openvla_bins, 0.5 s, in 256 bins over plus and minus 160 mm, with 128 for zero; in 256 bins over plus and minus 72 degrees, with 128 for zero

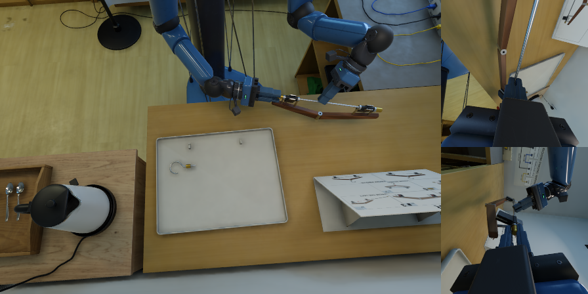R 198 -179 847, 99 16 -7, 3 -57 -82, 13. L 355 -165 830, -41 64 65, -15 66 -73, 4. Base. Camera 897, -2 -32 -95

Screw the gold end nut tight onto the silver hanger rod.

128 128 128 129 128 128 76 128 128 128 128 128 128 0 128 128 128
